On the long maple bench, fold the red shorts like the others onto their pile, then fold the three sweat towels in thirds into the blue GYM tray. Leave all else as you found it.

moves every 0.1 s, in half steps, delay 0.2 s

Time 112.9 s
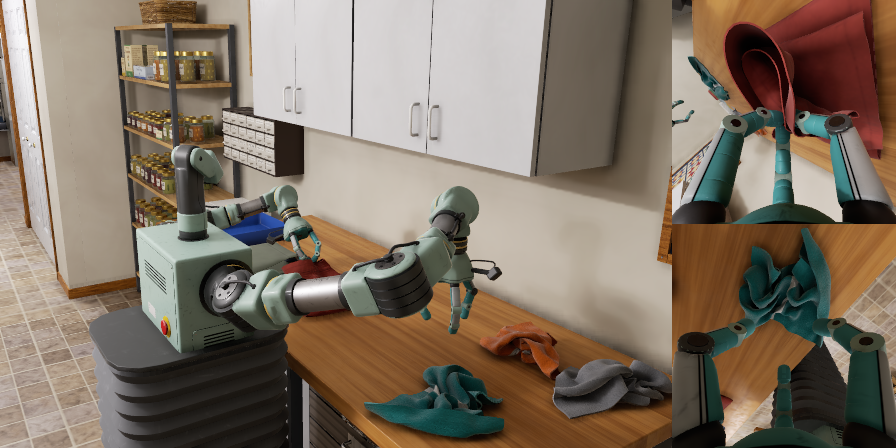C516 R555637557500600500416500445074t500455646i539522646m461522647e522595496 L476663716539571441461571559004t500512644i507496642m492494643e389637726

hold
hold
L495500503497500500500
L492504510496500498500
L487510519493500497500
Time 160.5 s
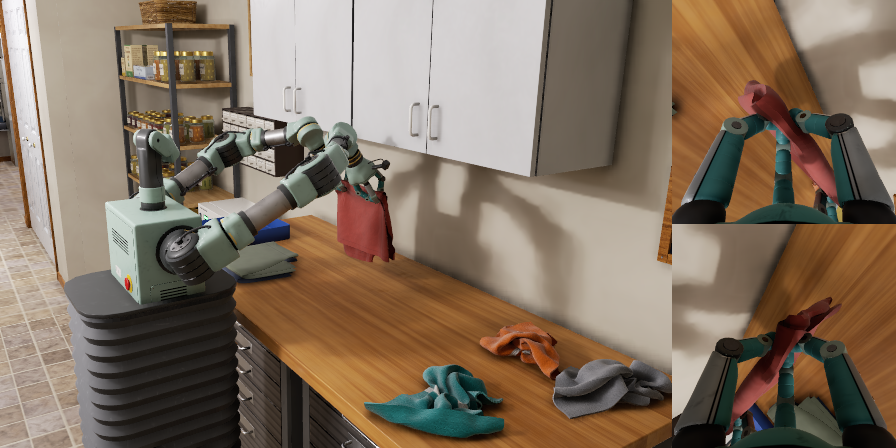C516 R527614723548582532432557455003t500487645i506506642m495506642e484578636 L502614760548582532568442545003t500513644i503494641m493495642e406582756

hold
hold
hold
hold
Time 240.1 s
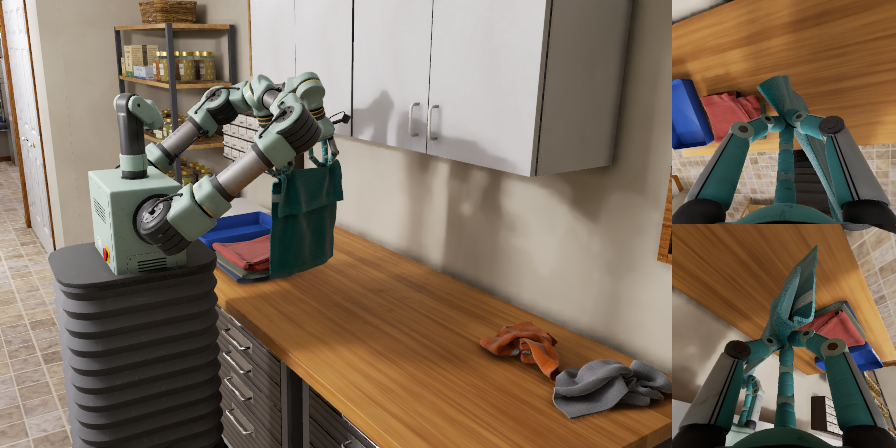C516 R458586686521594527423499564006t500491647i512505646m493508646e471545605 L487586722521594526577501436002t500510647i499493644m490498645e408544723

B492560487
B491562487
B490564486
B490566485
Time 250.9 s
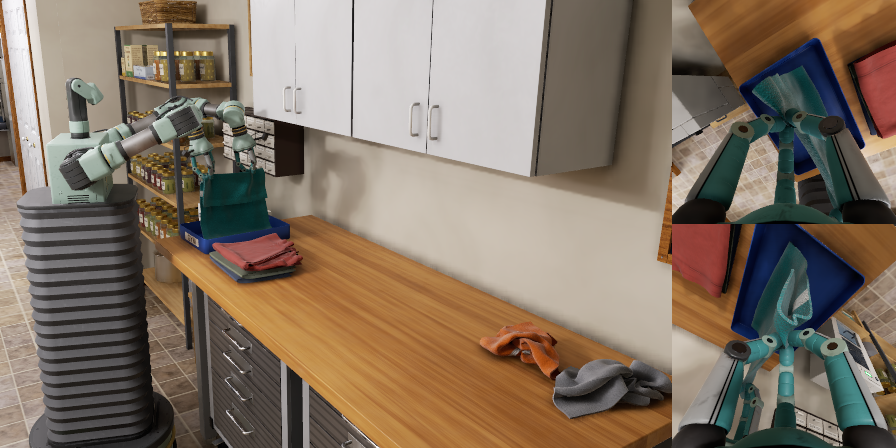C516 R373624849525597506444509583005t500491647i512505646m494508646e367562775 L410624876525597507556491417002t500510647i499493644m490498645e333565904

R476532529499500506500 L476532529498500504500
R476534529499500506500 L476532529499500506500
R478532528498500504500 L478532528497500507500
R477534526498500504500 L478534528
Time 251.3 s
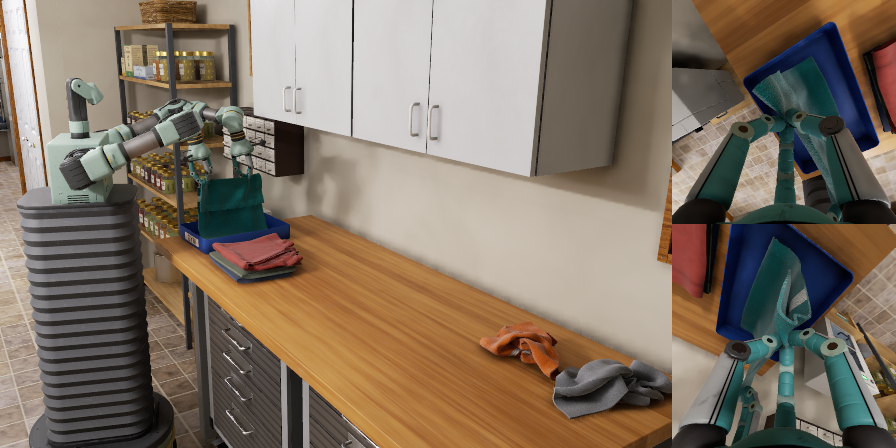C516 R369630856521598505444508583005t500491647i512505646m494508646e367566782 L406630882522597505556492417002t500510647i499493644m490498645e330568910

R477534526499500506500 L478534528498498504500
R477534526499500506500 L477534526499498506500
R477534526499500506500 L477534526499500506500
R478536525499500506500 L478536525499500506500
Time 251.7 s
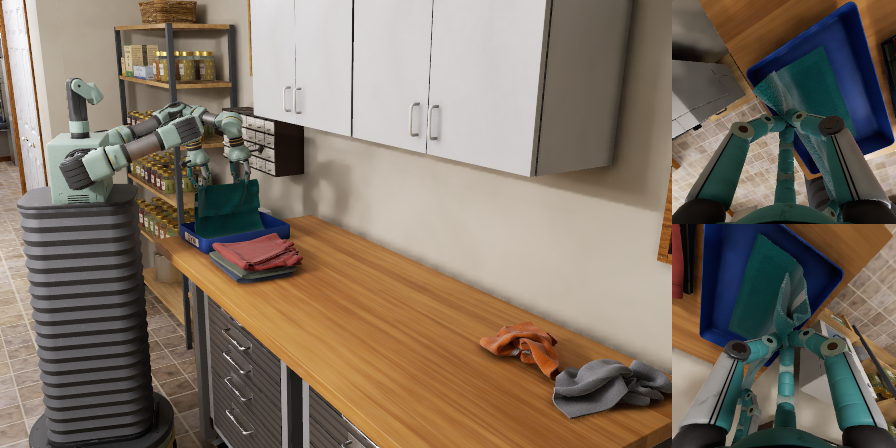C516 R365637861518598504444507582005t500491647i512505646m494508646e366571789 L402637888518598504557493418002t500510647i499493644m490498645e328572915

R480536524499500506500 L480536524499500506500
R482530520 L483530521498500504500
R486522515500500503500 L486522515498500504500
R492510506
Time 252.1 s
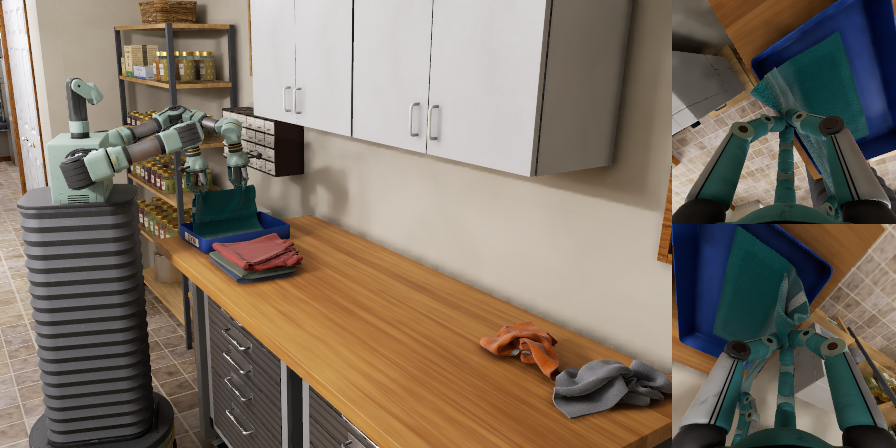C516 R361644867514599503443506582005t500491647i512505646m494508646e364577795 L398644893514599503557494418002t500510647i499493644m490498645e326576919

R494502499
hold
hold
L498498497
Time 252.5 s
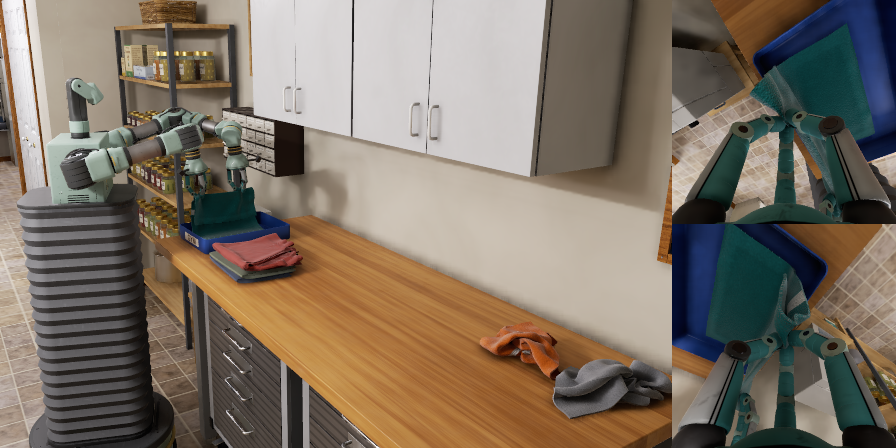C516 R360647868513599502443506582005t500491647i512505646m494508646e364579798 L397647895513599502557494418002t500510647i499493644m490498645e325578921

hold
hold
hold
L499498496
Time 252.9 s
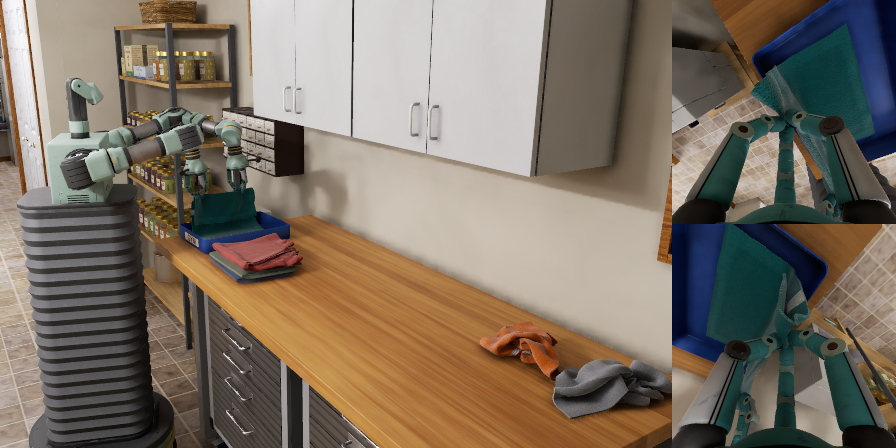C516 R360647868513599502443505582005t500491647i512505646m494508646e364579798 L397647895513599502557494418002t500510647i499493644m490498645e325578921

hold
hold
hold
hold
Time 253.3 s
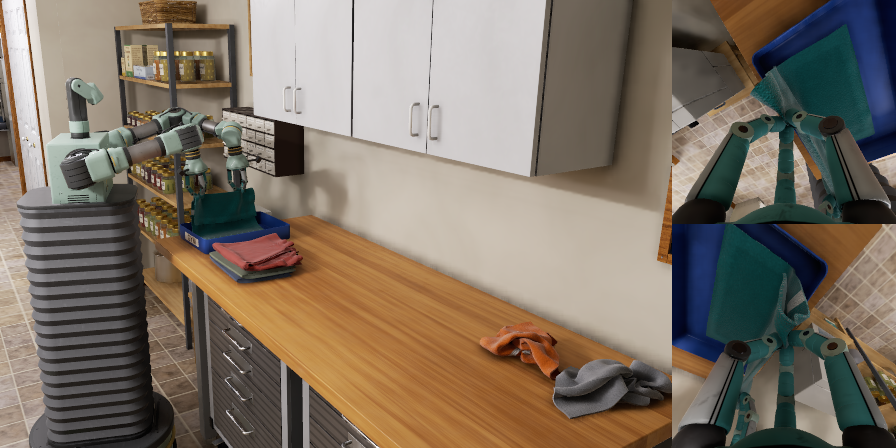C516 R360647868513599502443506582005t500491647i512505646m494508646e364579798 L397647894513599502557494418002t500510647i499493644m490498645e325578921

R501502492501500502500 L501500492503500500500
R505508487505500504500 L505506487505500504500
R513516476507498507500 L513514476507500507500
R517522469509498509500 L518520470510500510500
R519524467510500510500 L520524466511500509500
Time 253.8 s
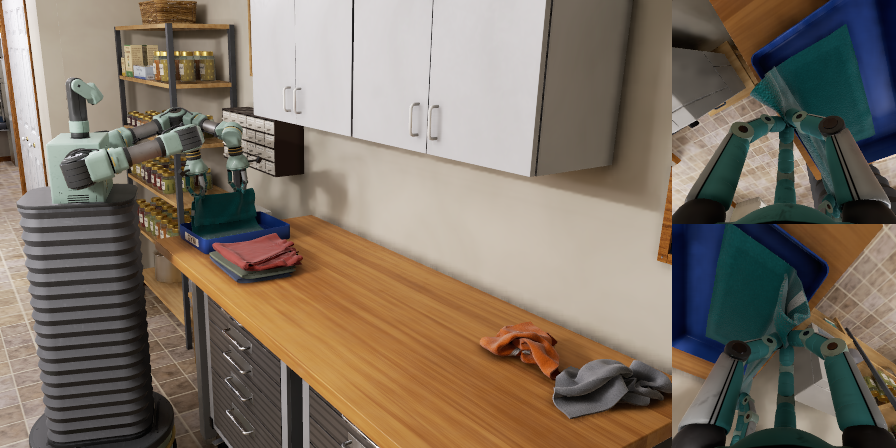C516 R360648868512599503443504582005t500491647i512505646m494508646e365580796 L398648894512599503557496418002t500510647i499493644m490498645e326578919

R518526466512500511500 L520524466511500509500
R517524469512500511500 L517524469511500509500
R515526470511500509500 L515526470511500509500
R515526470509500509500 L517526469510500508500
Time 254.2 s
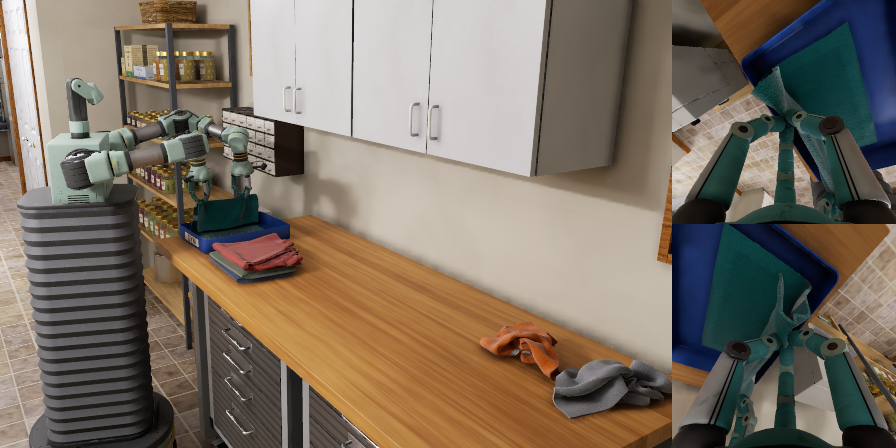C516 R364652863506599510443495582005t500491647i512505646m494508646e370586787 L402652888506599510557505418002t500510647i499493644m490498645e334580910

R517528469507500507500 L517526469507500507500
R517528469505500507500 L515526470506500505500
R515528470505500507500 L517526471505500507500
R515528470 L517528471503500505500
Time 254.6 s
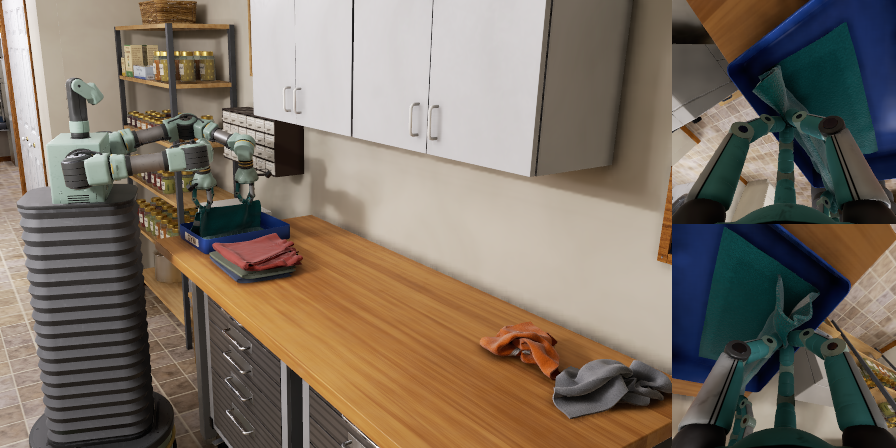C516 R368658857500599516443487581005t500491647i512505646m494508646e374593778 L405658883500599516557513419002t500510647i499493644m490498645e341583900

R515528470503500505500 L515528470503498505500
R517528471 L514528471
R517528471502498506500 L515528473502500503500
R515528473 L513528474502500503500
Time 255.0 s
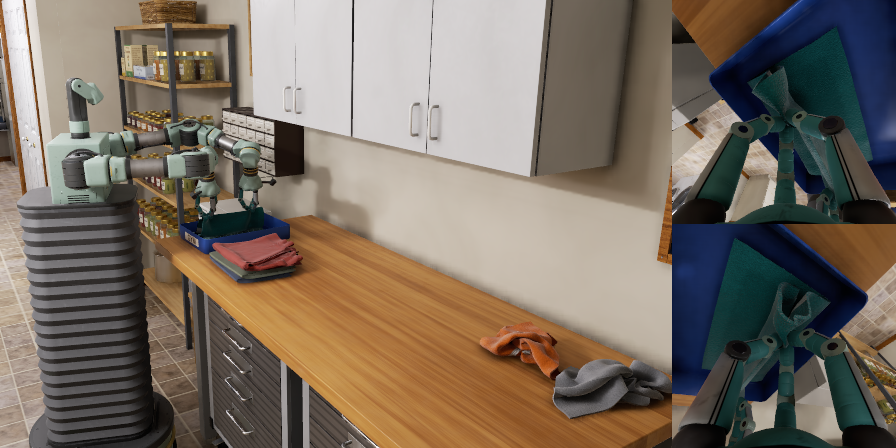C516 R371664852497598518444483581005t500491647i512505646m494508646e376598772 L409664878496598518556517419002t500510647i499493644m490498645e346588891

R514528471502500503500 L514528471502500503500
R514528471500500503500 L514528471
R515528470497500500500 L515528473496500498500
R515528473493500497500 L513528474495500496500
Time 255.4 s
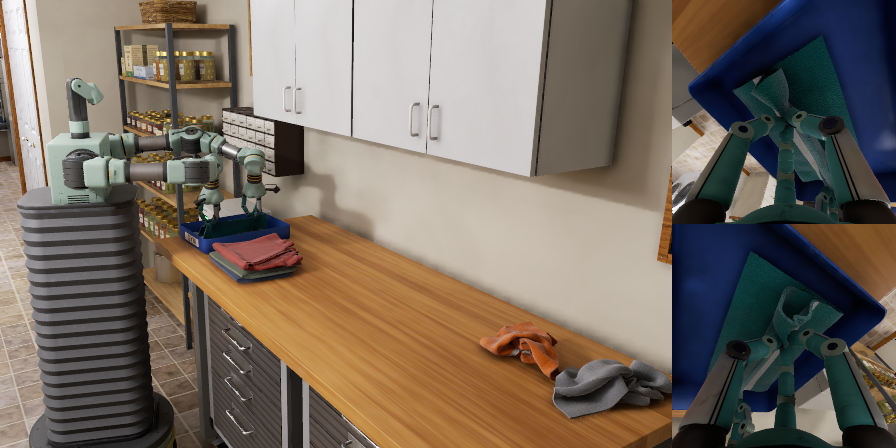C516 R374670847493598519443480580005t500491647i512505646m494508646e377603766 L412670873493598519556520420002t500510647i499493644m490498645e350594882

R515528473492502496500 L512526475492500496500
R513528474492502496500 L511526473493502497500
R515526473493500497500 L512526475493500497500
R510522476494500499500 L508522477495500496500
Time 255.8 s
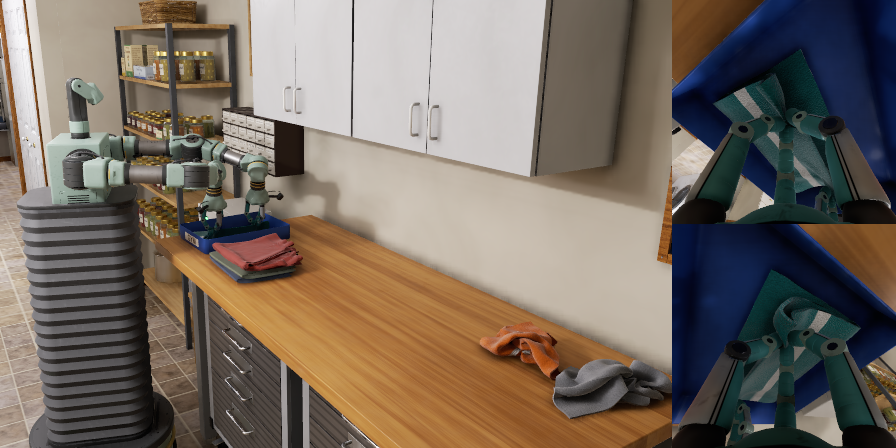C516 R378675843494598517443483581005t500491647i512505646m494508646e378605763 L416675868494598517556517419002t500510647i499493644m490498645e352601874

R508514480494500499500 L505516482
R502506489 L499506491498500497500
hold
hold
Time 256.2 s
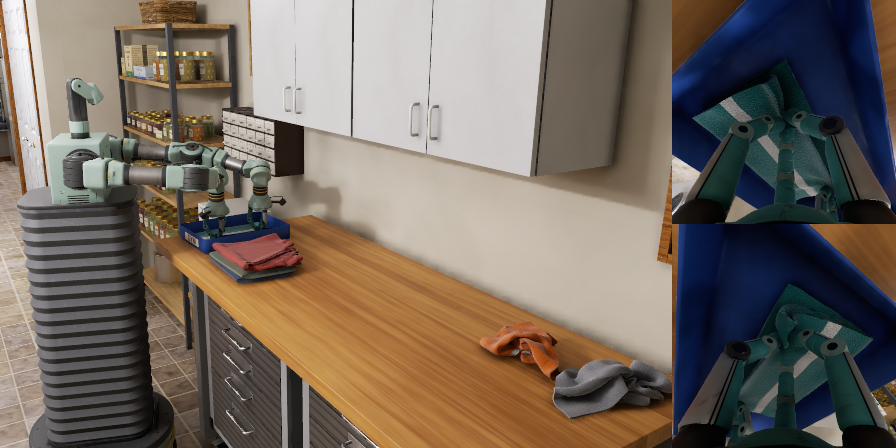C516 R381680837496599513443487581005t500491647i512505646m494508646e378607761 L419680863496599513556513418002t500510647i499493644m490498645e352607866

hold
Rt500520487i476488483m519485484 L491494501500500500500t500480488i485513486m522509486
Rt500507494i488494492m507492493 Lt500493494i498505495m510502494
Rt500492499i502503499m492500500 Lt500507498i513496501m496494500
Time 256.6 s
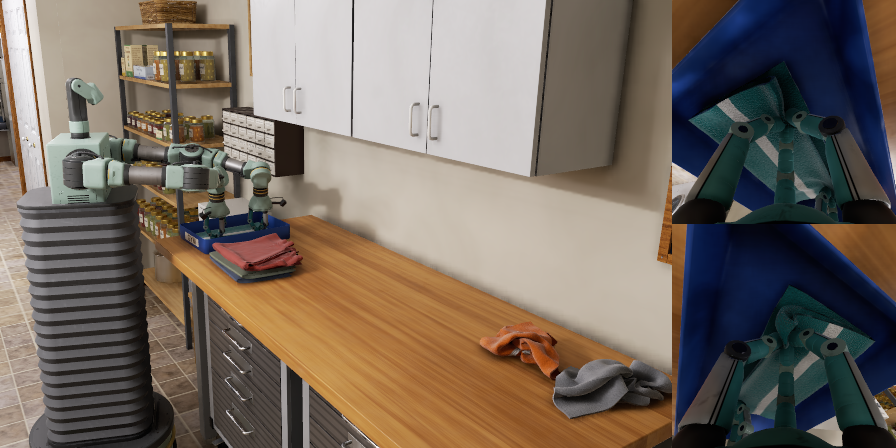C516 R381680837496599512443488582005t500491647i512505646m494508646e378607761 L420681863496599512556512418002t500510647i499493644m490498645e352608866

Rt500487500i507506501m487504502 Lt500512500i519493503m491491502
Rt500487500i508508501m485505502 Lt500512500i521492504m490490502
Rt500490500m488505501 Li515497503m492494502
Rt500497500i503502500m496502500 Lt500503500i506500501m497498501
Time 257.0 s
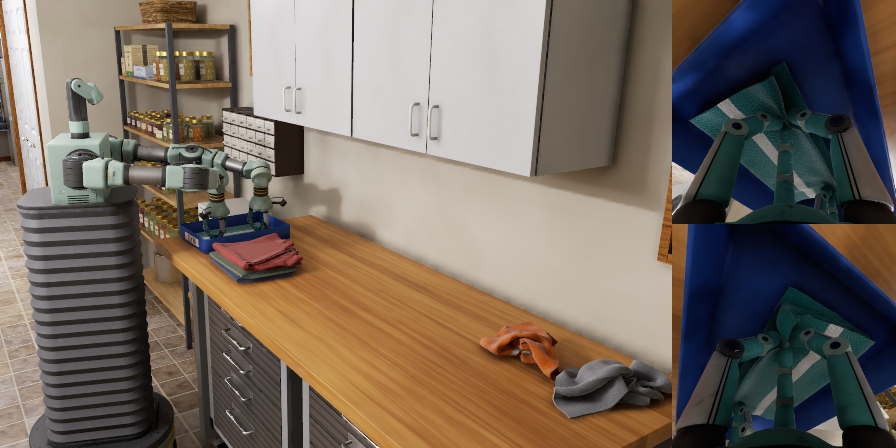C516 R381681837496599512443488582014t500484646i514507645m489507645e378607761 L420681863496599512556512418011t500516645i507491644m487494645e353608865

Rt500501500i501500500
Rm502500500 Lt500499500i499501500
hold
hold
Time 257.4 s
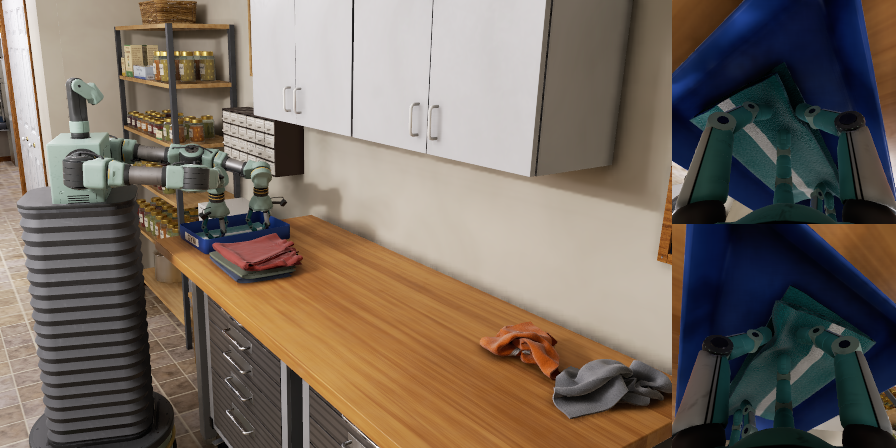C516 R381681837496599512443488582032t500476647i520512646m479512646e378607761 L420681863496599512556512418031t500524646i520488646m480488647e353608865

hold
hold
R497498500
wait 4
R498498501
hold
hold
hold
R497486500499500498500 L488486501499500498500
R497474500497500495500 L487474499495500496500
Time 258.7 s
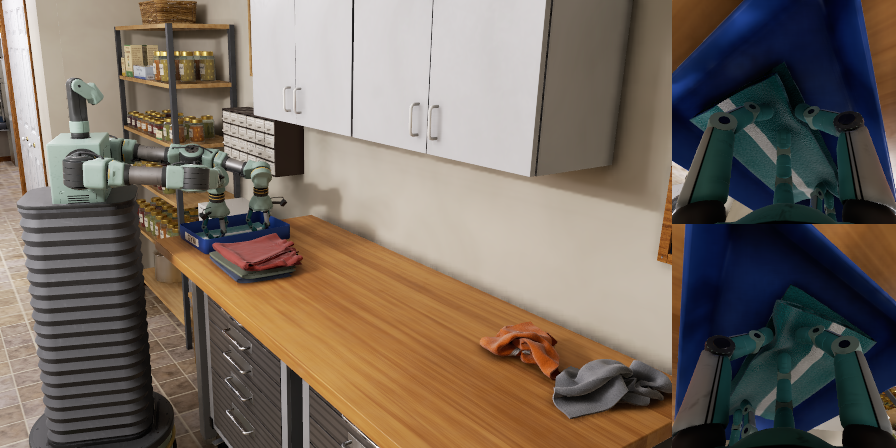C516 R381681837496599512443488582030t500477647i520512646m480512646e378607762 L420681863496599512556512418030t500523646i520488646m480488647e353608865

R497456500493502493500 L486456500491502494500
R496446501490502492500 L484444501490502492500
R494438499493502493500 L486436500491500491500
R493438497497500492500 L487436499497500492500
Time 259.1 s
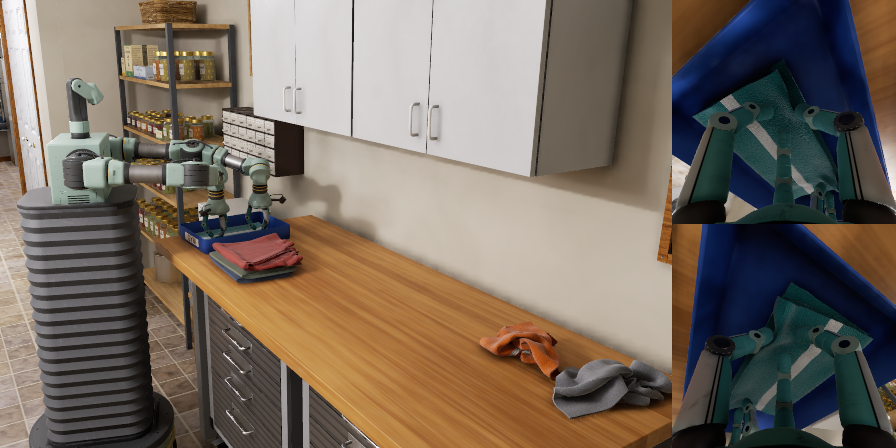C516 R381678837498599511443490582030t500477647i520512646m480512646e378603763 L420678862497599510556510418030t500523646i520488646m480488647e352603872

R493438493500500493500 L488438496500500493500
R491438491500500493500 L488438494500500493500
R489438491500500493500 L489438495498500494500
R485440493498500494500 L489440495498500494500
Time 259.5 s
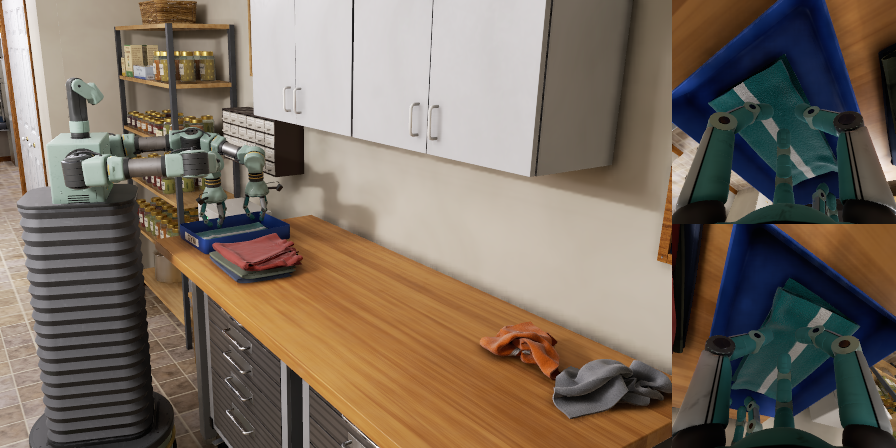C516 R381666837503600507444496582030t500477647i520512646m480512646e377594763 L418666863503600507556504417030t500523646i520488646m480488647e350593882

R485450496498500494500 L491450497498500494500
R488462496 L492462499499500496500
R491478497500500497500 L494478499500500497500
hold
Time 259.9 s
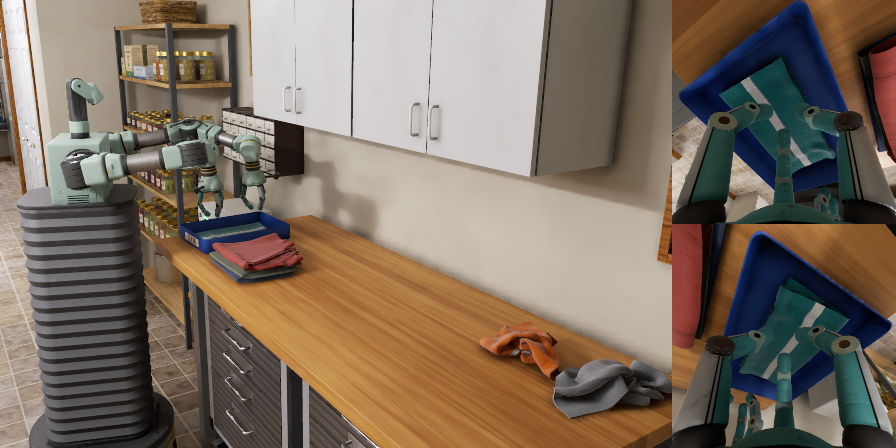C516 R379655835508600506444499583030t500477647i520512646m480512646e377586762 L417655861508600506556500417030t500523646i520488646m480488647e347585886

hold
R499498498
hold
hold
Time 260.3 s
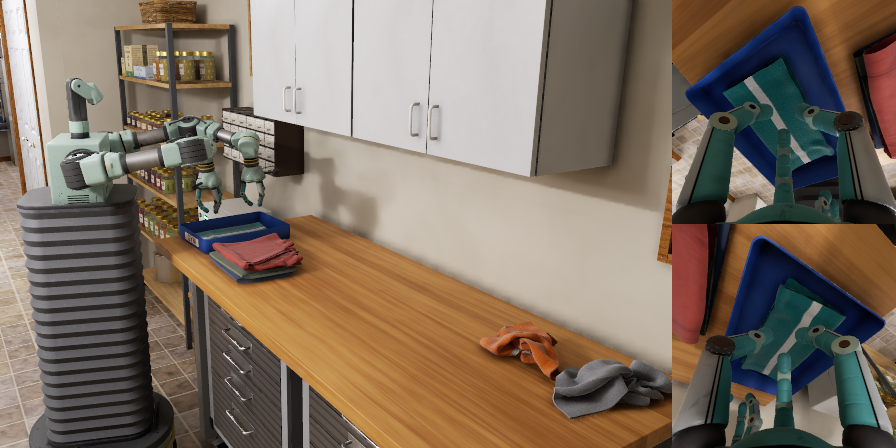C516 R378652835509599506444500583030t500477647i520512646m480512646e376584762 L417652862509599506556500417030t500523646i520488646m480488647e347583887

hold
L496496501
L494496502
hold
hold
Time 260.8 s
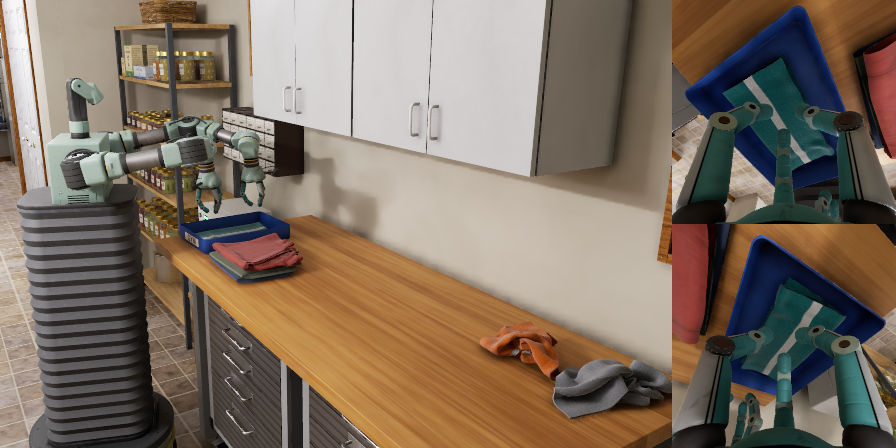C516 R378652835509599506444500583030t500477647i520512646m480512646e376584762 L417652862509599506556500417030t500523646i520488646m480488647e347583887

hold
R502492499502496499500t500495500i504502500m496502500 L487492506499494498500t500504500i504498500m496498500
R506484498506492498500t500487500i511506500m489506500 L475486517499484498500t500513500i512494500m489494500
R510474498512486499500t500482500i515509500m484509500 L460476530498474497500t500514500i513493500m488493500
R513468498514482500500 L451470539498466497500
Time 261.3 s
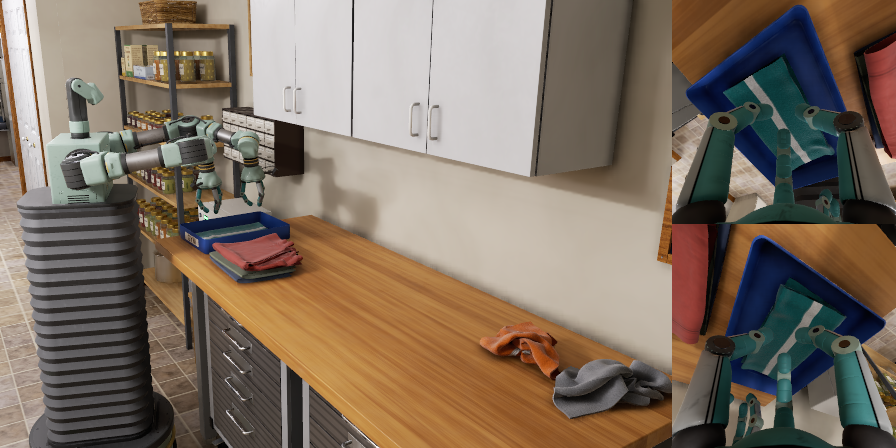C516 R378652835509599506444500583030t500477647i520512646m480512646e376584761 L416652862509599506556500417030t500523646i520488646m480488647e346583888

R517466496516480499500 L446468545496462498500i505497500m495497500
R517464496516480499500 L445468543496462498500
R517466496516480499500 L445468543496462498500
R519466496516480499500 L446468545498460497500
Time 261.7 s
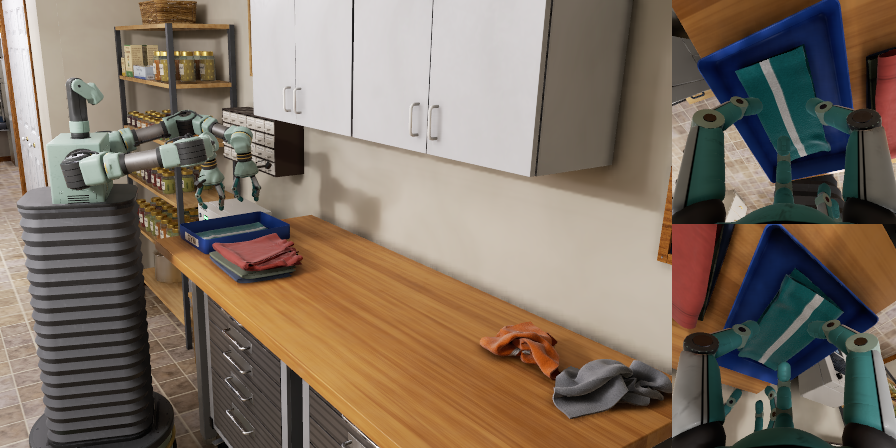C516 R382647835508598516435493575064t500459647i534520646m465520646e377584756 L408648869510599506572497431058t500537646i532482646m469482647e340578899

R519466496518480497500 L446468545498460497500
R518464497518478497500 L446468545496460498500
R517464496516478499500 L445468543496462498500
R517466496516480499500 L445468543496462498500
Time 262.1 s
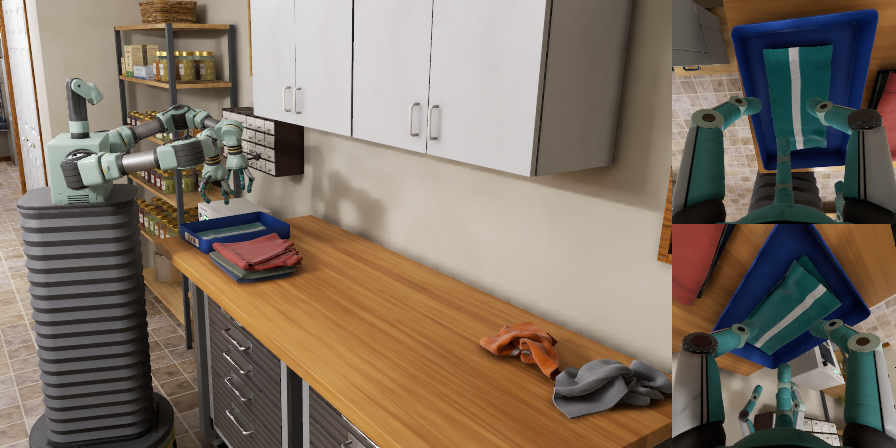C516 R385641835506596527425486565067t500459647i535521646m464521646e377584749 L398642877511599507587494452059t500537646i533481646m468481647e332573910

R518466497517480500500 L445468543498462497500
R518466497517480500500 L446468545498460497500
R519464496516480499500 L446468545496460498500
R518466495516480499500 L449470543496462498500
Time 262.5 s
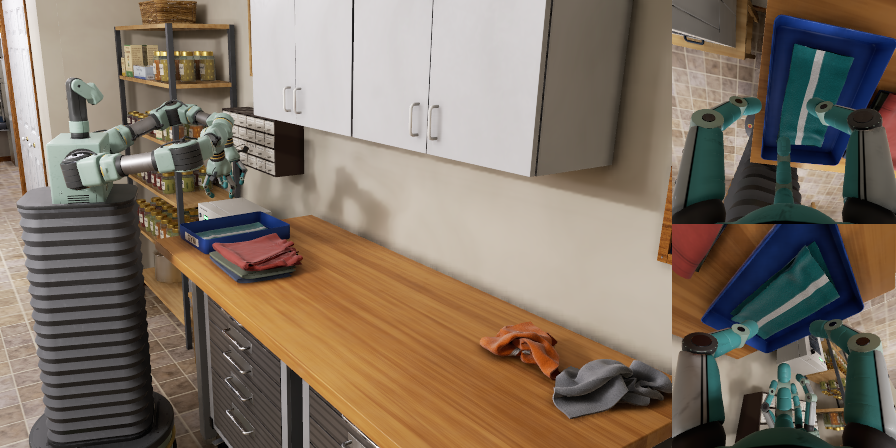C516 R388636835503593537418481554067t500459647i535521646m464521646e376585743 L390637885511599507596491472059t500537646i533481646m468481647e322570920

R515472497513482498500 L455474534498470497500
R509478496512486499500 L466480524499478498500
L480486514500486500500
R500494497 L491494504
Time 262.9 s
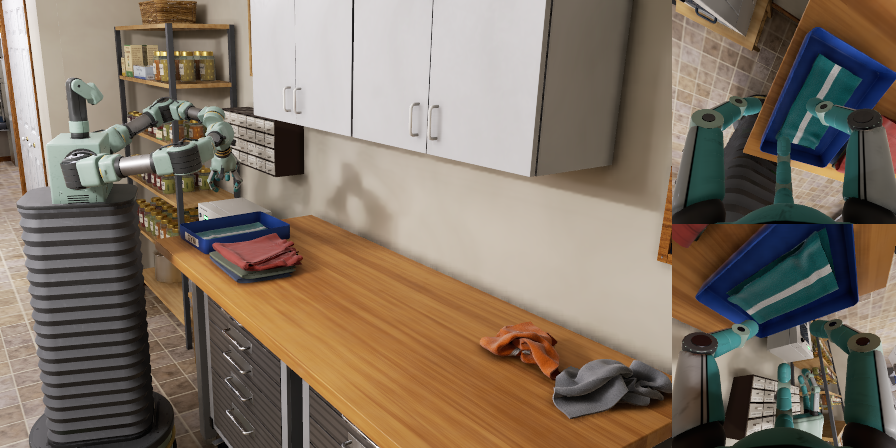C516 R392629835497588547411476539067t500459647i535521646m464521646e376587740 L379631894512599507599488500059t500537646i533481646m468481647e312568928

hold
hold
hold
hold
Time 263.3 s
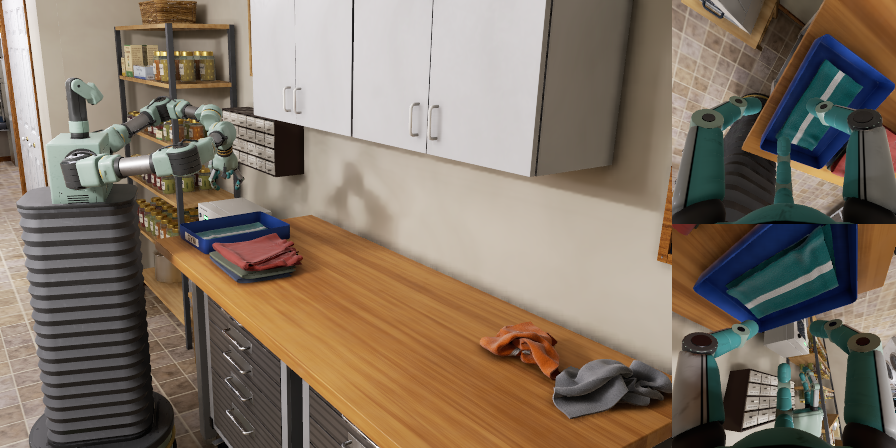C516 R393627835495587550410475535067t500459647i535521646m464521646e376587739 L377630896512599508599488506059t500537646i533481646m468481647e310568929

hold
R496496498 L498496497
L499496496
hold
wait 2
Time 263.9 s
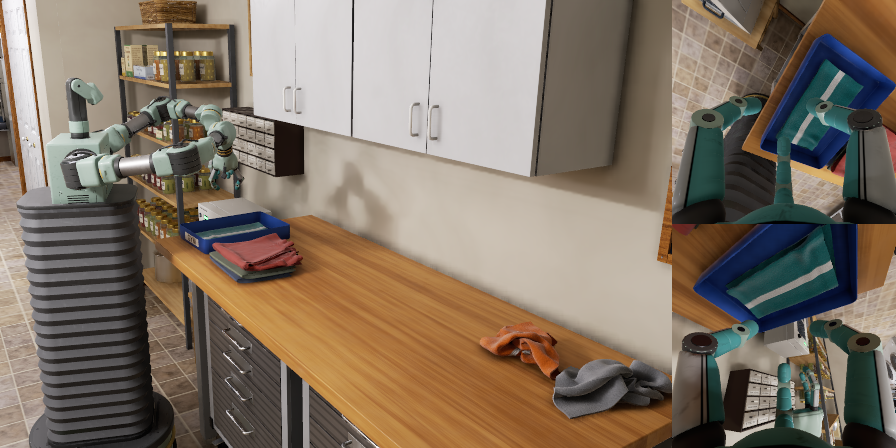C516 R393627835496587549410475535067t500459647i535521646m464521646e376587739 L377630896511599508599488506059t500537646i533481646m468481647e310568929

R496498498
B501498500
B502494500
B504488500
B506484500
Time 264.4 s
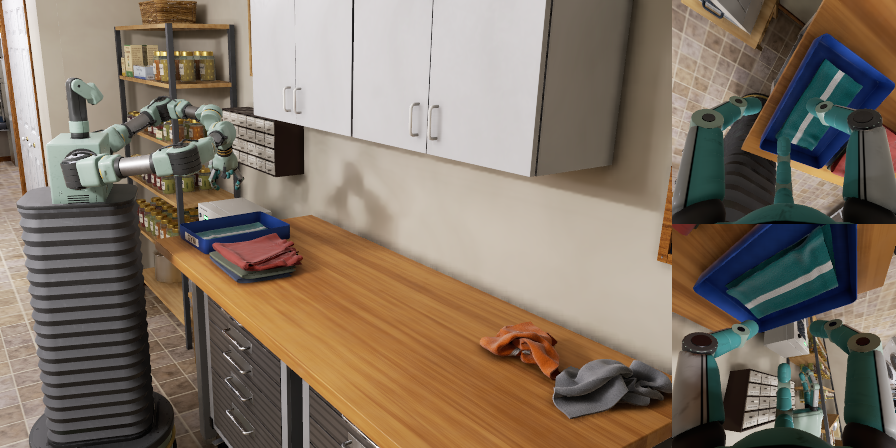C516 R393627835496587549410475535067t500459647i535521646m464521646e376587739 L377630896511599508599488506059t500537646i533481646m468481647e310568929

B507479500
B508475500
B510470500
B512467500
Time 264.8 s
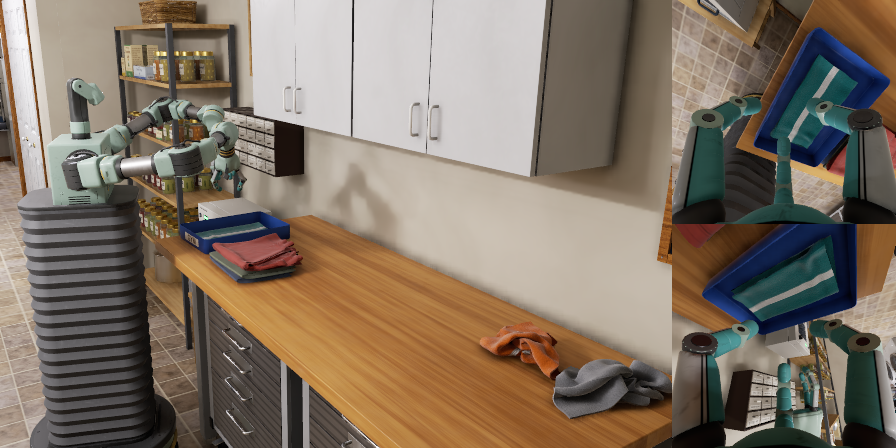C516 R396627831496587549410475535067t500459647i535521646m464521646e380587732 L380630891512599508599488506059t500537646i533481646m468481647e315568922

B513463500
B514459500
R499498496 B515455500
B517451500
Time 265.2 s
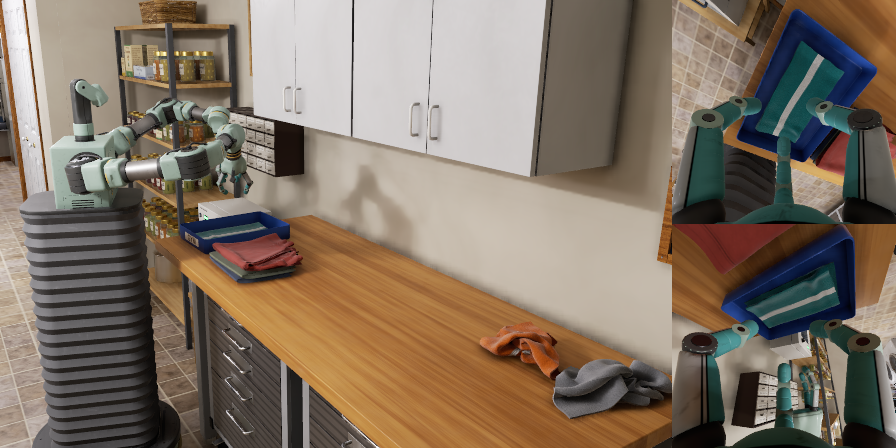C516 R405627817496587549410475535067t500459647i535521646m464521646e388587720 L389630877511599508599488506059t500537646i533481646m468481647e322568910

B518448500
L499496496 B519445500
B520442500
B521439500
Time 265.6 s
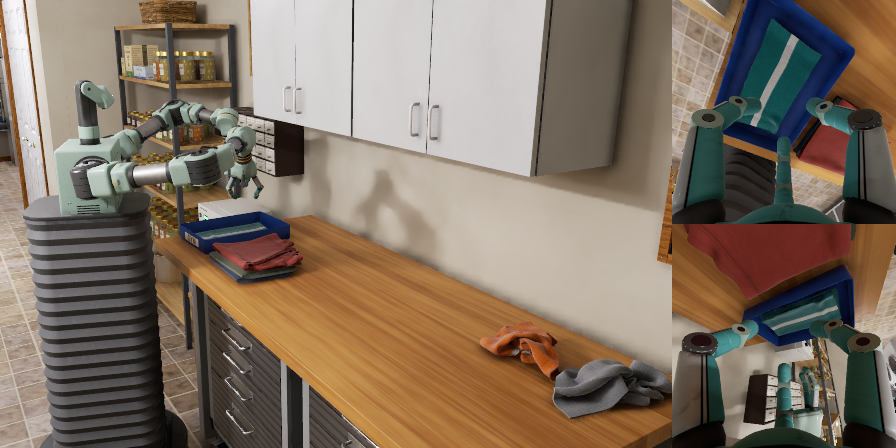C516 R417627798496587549410475535067t500459647i535521646m464521646e400587701 L400630859511599508599488506059t500537646i533481646m468481647e334568891

B522437501
B522435500
B523433500
B524432500
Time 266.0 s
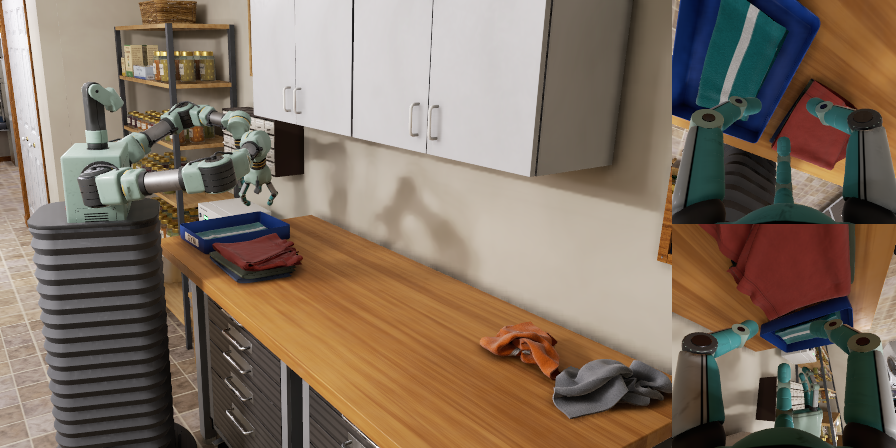C516 R430627778496587549410475535067t500459647i535521646m464521646e415587678 L413630839511599508599488506059t500537646i533481646m468481647e349568868

B524431500
B524430500
B524429500
B524429500
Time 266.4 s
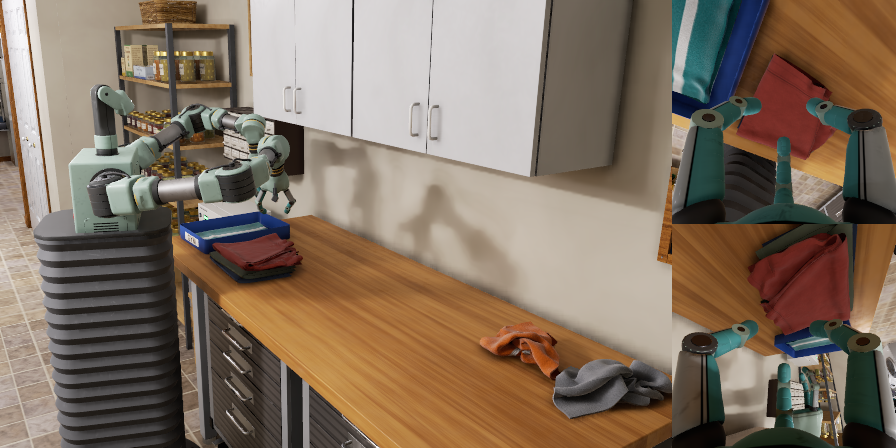C516 R446627751496587549410475535067t500459647i535521646m464521646e431587652 L430630812511599508599488506059t500537646i533481646m468481647e365568842

B524429500
B525429501
B525430501
B524431500
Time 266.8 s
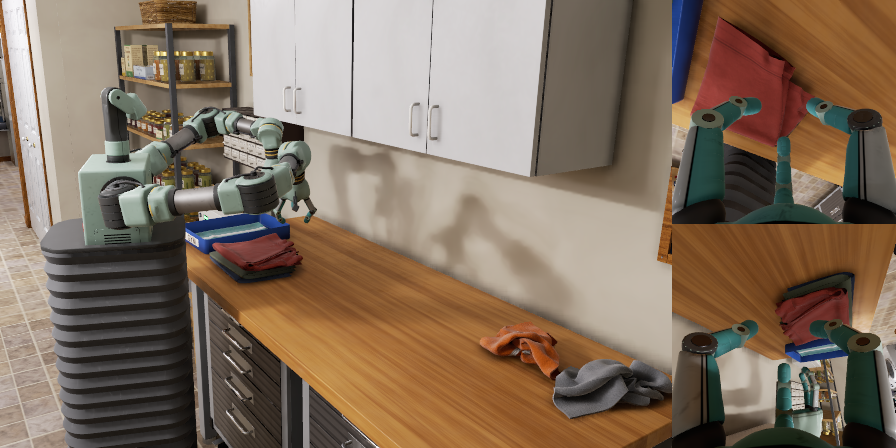C516 R464627724495587549410475535067t500459647i535521646m464521646e449587624 L448630785511599508599488506059t500537646i533481646m468481647e383568814

B523433500
B523434500
B522436500
B521438500
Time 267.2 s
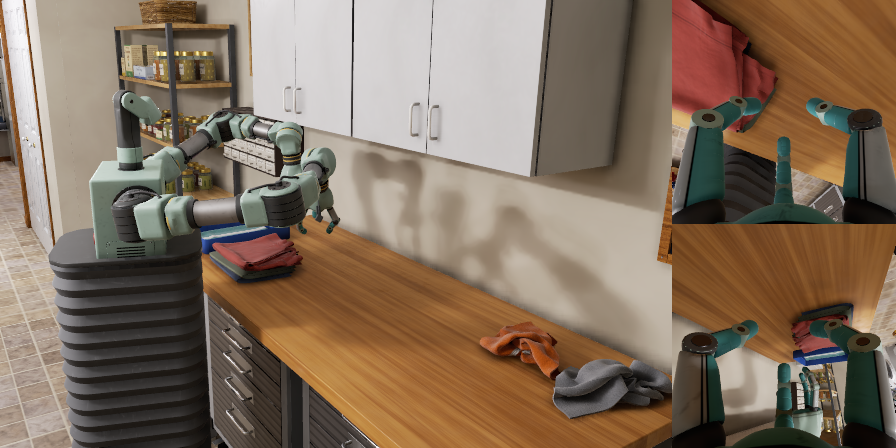C516 R484628694495587550410475535067t500459647i535521646m464521646e466587598 L467630755511599508599488506059t500537646i533481646m468481647e400568788

B520440500
B520443500
B519446500
B518449500
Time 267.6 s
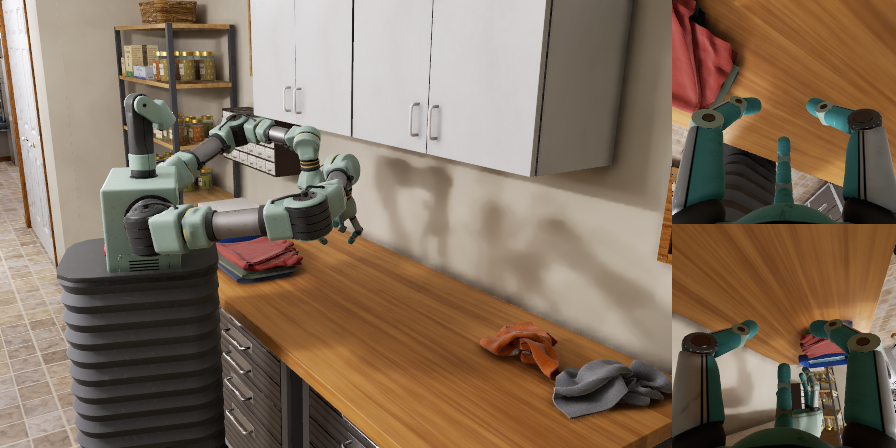C516 R497627672495587550410475535067t500459647i535521646m464521646e482587573 L481630733511599508599488506059t500537646i533481646m468481647e415568763

B516452500
B515456500
B514460500
B513464500
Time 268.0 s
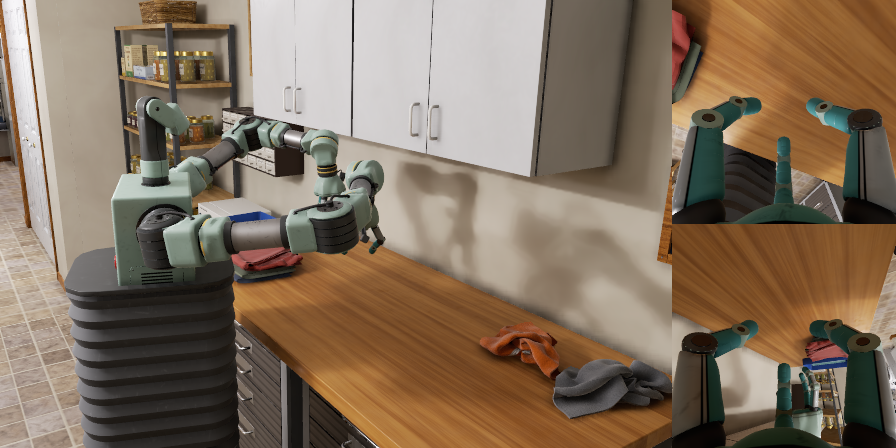C516 R512628649495587550410475535067t500459647i535521646m464521646e495587553 L496630710511599508599488506059t500537646i533481646m468481647e428568743

B511468500
B509472500
B508476500
B507481501
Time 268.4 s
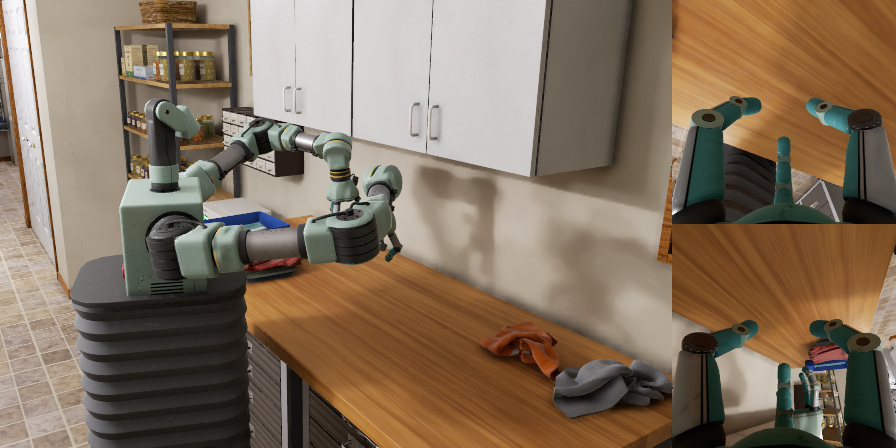C516 R521627635495587550410475535067t500459647i535521646m464521646e504587539 L505630696511599508599488506059t500537646i533481646m468481647e437568729

B505486501
B503490500
B502495500
B502497498
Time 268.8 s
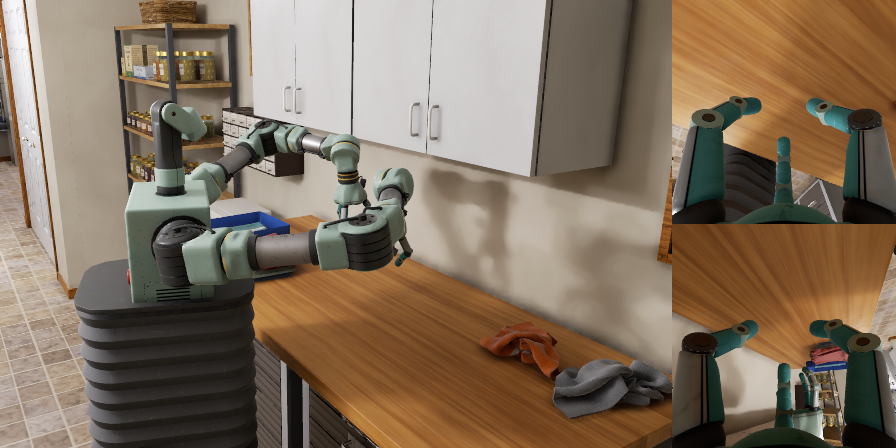C516 R526627628495587550410475535067t500459647i535521646m464521646e509587532 L509630688511599508599488506059t500537646i533481646m468481647e442568721

B505493494
B511484488
B518475482
B523467476
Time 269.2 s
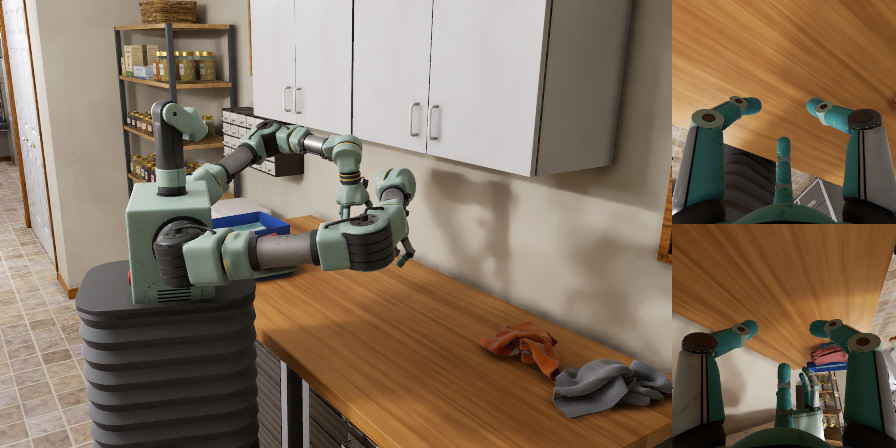C516 R527627625496587549410476536067t500459647i535521646m464521646e510587528 L511630686512599508599488505059t500537646i533481646m468481647e445568719

B528459471
B531453467
B534449463
B536447461
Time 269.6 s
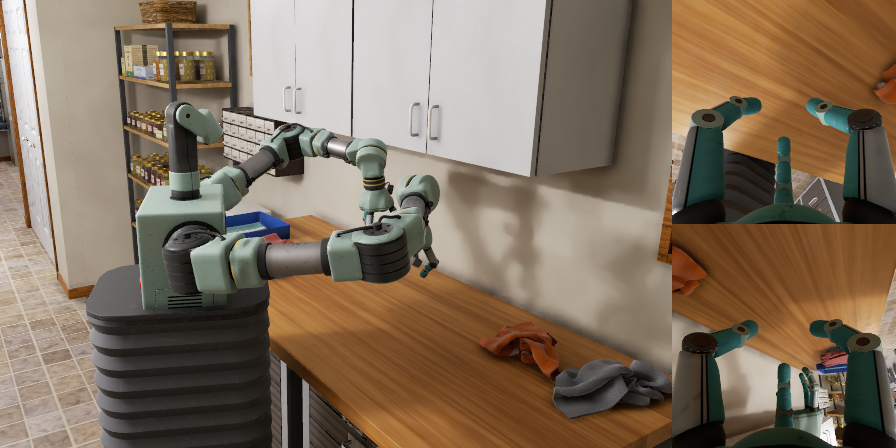C516 R542628605499587549413475542067t500459647i535521646m464521646e517588509 L530630667512599507599488499059t500537646i533481646m468481647e467567703

B537445460
B537444459
B537445460
B536448462
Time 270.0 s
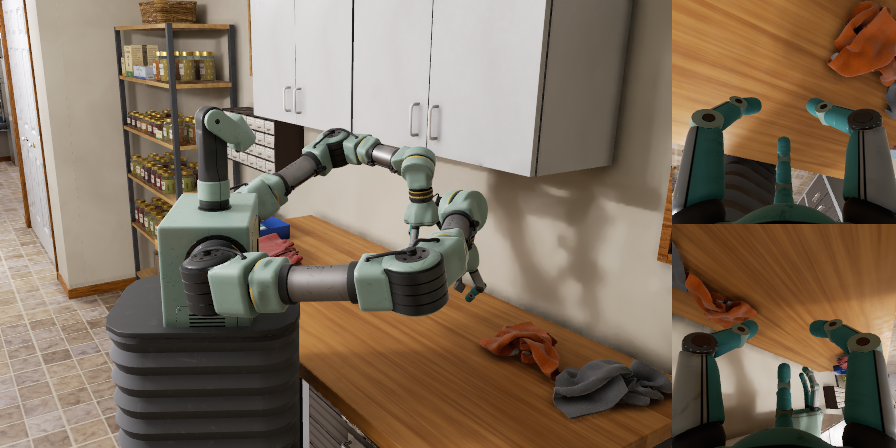C516 R560627574504587550417475550067t500459647i535521646m464521646e527587477 L554630636513599506599488489059t500537646i533481646m468481647e498568677

B533451464
B529456468
B525463473
B521471478
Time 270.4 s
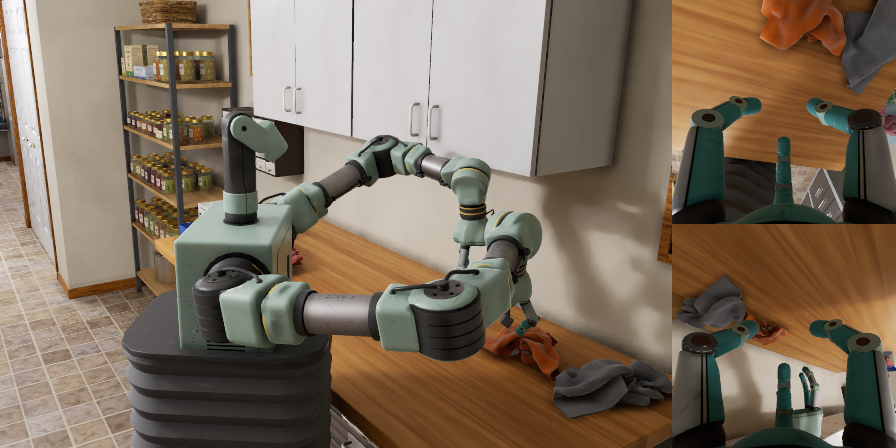C516 R577628535510587549424475560067t500459647i535521646m464521646e532587444 L579630598513599505597488477059t500537646i533481646m468481647e526568645

B515479484
B509487490
hold
hold
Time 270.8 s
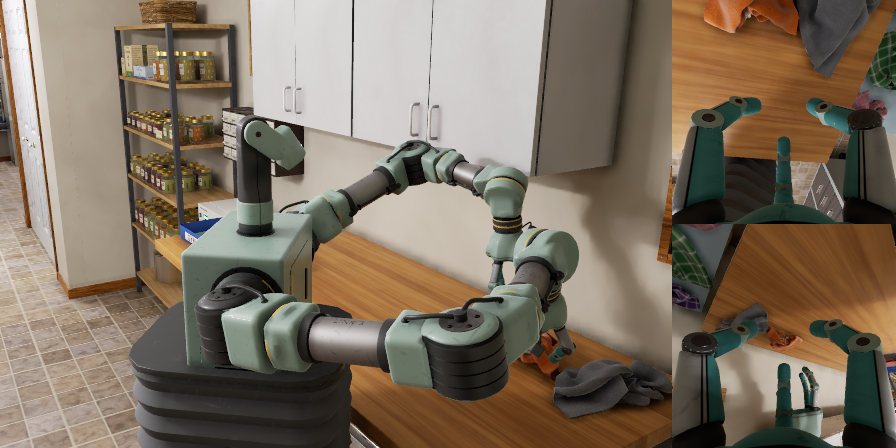C516 R584627508514587548428475565067t500459647i535521646m464521646e534587424 L591630570513599504595488470059t500537646i533481646m468481647e541568626

L496500508 B500500500
L500506514500494500500
L507514520502488499500
L512526535500480497500
